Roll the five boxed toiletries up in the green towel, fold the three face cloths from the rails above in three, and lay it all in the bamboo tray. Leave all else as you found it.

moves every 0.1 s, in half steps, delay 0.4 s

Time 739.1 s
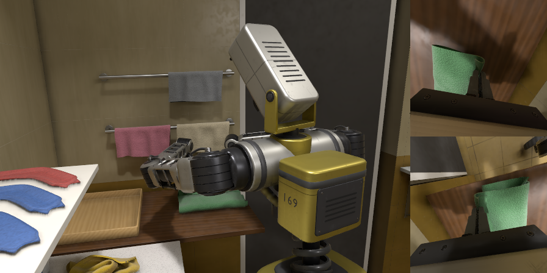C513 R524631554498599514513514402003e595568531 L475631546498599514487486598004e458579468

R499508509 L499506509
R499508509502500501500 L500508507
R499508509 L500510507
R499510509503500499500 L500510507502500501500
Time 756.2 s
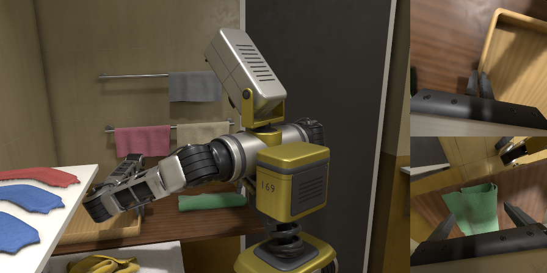C513 R527626544483599497514499401110e608567555 L432638509500600501401500483007e425590437

L541500500
L541500500
L541500500
L542500498
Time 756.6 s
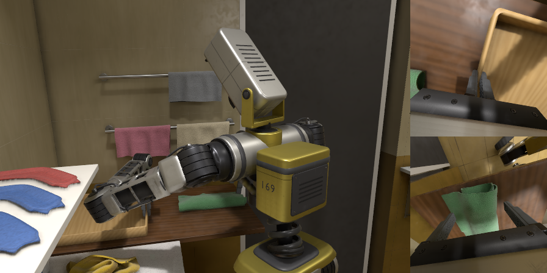C513 R528626544483599497514499401110e608567555 L440638509500600501402500483007e426590438

L541500500
L541500500499500499500
L541500500
L540500498
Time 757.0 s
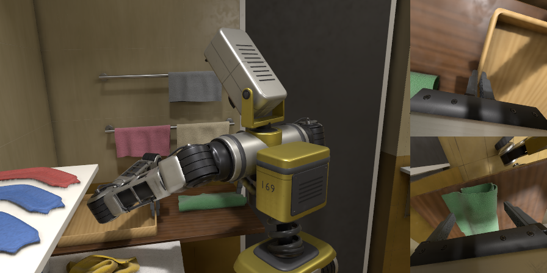C513 R528626544483599497514499401110e608567555 L449638508500600501402500483007e427592440

L542500498
L541500500
L538500500
L533500500
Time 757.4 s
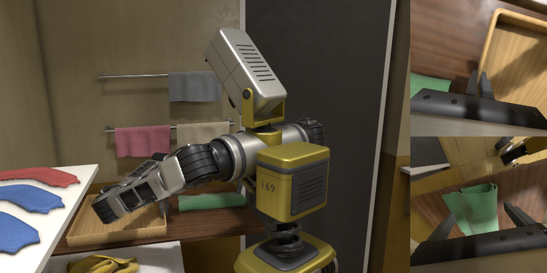C513 R528626544483599497514499401110e608567555 L458638508500600500402500482007e429594443

L525500499
L517500499
L508500500
hold
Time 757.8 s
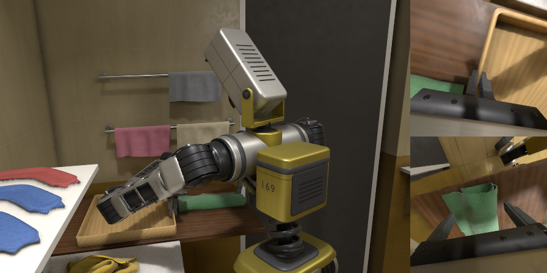C513 R528626544483599497514499401110e608567555 L466638508500600500402500482007e431596446

hold
L501500499500502500511
hold
L500500500
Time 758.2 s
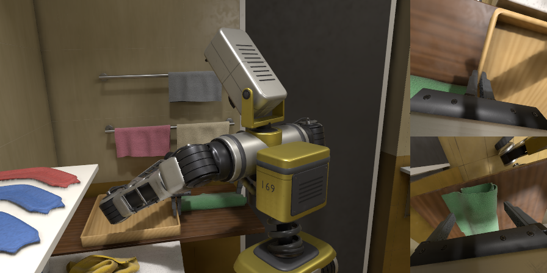C513 R528626544483599497514499401110e608567555 L468638508500600500402500482007e432597447

hold
L499498501499500499506
L500494500e494490503
L500490500e490484505
Le493488502
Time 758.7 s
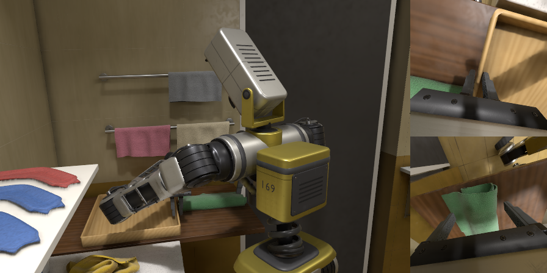C513 R528626544483599497514499401110e608567555 L468638508500600500401500483018e432597447

hold
hold
hold
L500490500501500501503
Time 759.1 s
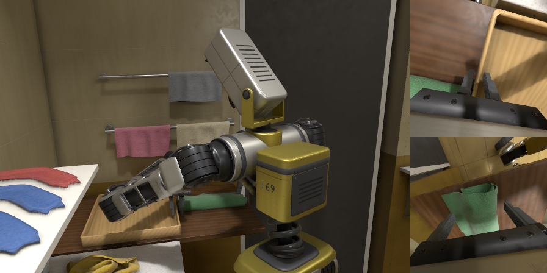C513 R528626544483599497514499401110e608568555 L468637508500600500401500483024e431595448

L499480499501500501505e490480505
L499470501e485466508
L499468501500500500505e485460511
L501472501500508500500
L501480501499516501507
